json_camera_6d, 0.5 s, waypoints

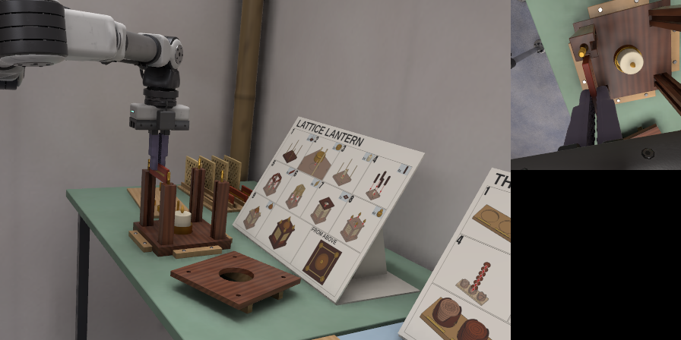R -200 -13 1150, -8 98 20, 87 -3 49, 5. Base. Camera 420, 9 -97 -22
{"arm": {"position": [-0.200, -0.013, 1.150], "rotation": [-0.486, -0.218, 0.846, 0.870, -0.029, 0.492], "gripper": 0.005}, "base": [0.000, 0.000, 0.000]}

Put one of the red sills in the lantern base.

{"arm": {"position": [-0.205, 0.039, 1.162], "rotation": [-0.486, -0.218, 0.846, 0.870, -0.029, 0.492], "gripper": 0.000}, "base": [0.000, 0.000, 0.000]}
